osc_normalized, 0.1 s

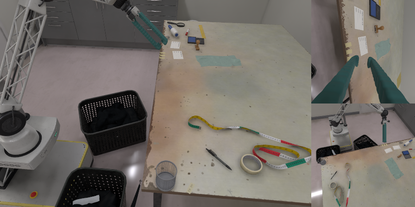R 860 714 936, 71 -10 -69, 67 -19 72, 41. Camera 923 -676 1617, -5 73 -68, 100 8 1

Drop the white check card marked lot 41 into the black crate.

[0.145, 0.049, -0.012, -0.013, -0.050, 0.046, 0.57]
